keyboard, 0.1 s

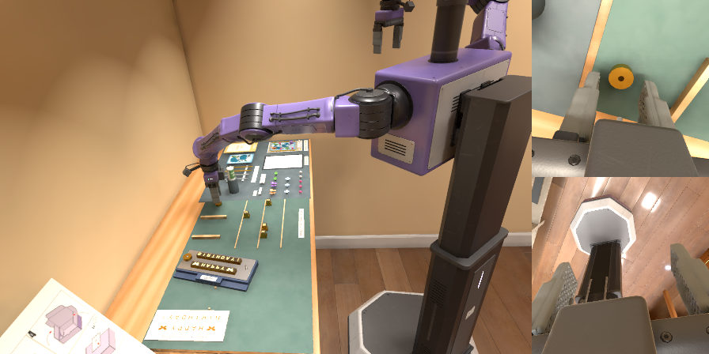R 414 231 1244, 0 100 0, 83 0 55, 94. L -268 673 1048, 0 100 0, 6 0 -100, 40. Base. Camera 729, -6 50 86, 99 11 0

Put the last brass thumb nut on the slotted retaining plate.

L> f7 s1
